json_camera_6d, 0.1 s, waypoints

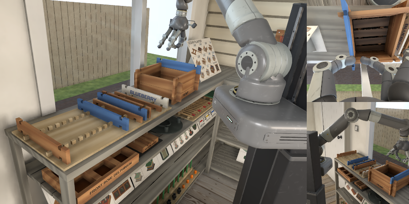R 134 -320 1280, -11 90 42, -63 27 -73, 12, tips 0 -19 158, 30 124 157, 0 16 160, -30 124 157. Base. Camera 448, 6 -92 -39
{"arm": {"position": [0.134, -0.320, 1.280], "rotation": [0.769, 0.344, -0.540, -0.631, 0.266, -0.729], "gripper": 0.012, "thumb": [0.000, -0.019, 0.158], "index": [0.030, 0.124, 0.157], "middle": [0.000, 0.016, 0.160], "ring": [-0.030, 0.124, 0.157]}, "base": [0.000, 0.000, 0.000]}

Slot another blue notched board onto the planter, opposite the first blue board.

{"arm": {"position": [0.100, -0.331, 1.232], "rotation": [0.515, 0.404, -0.755, -0.852, 0.146, -0.503], "gripper": 0.012, "thumb": [0.000, -0.018, 0.158], "index": [0.030, 0.124, 0.157], "middle": [0.000, 0.016, 0.160], "ring": [-0.030, 0.124, 0.157]}, "base": [0.000, 0.000, 0.000]}
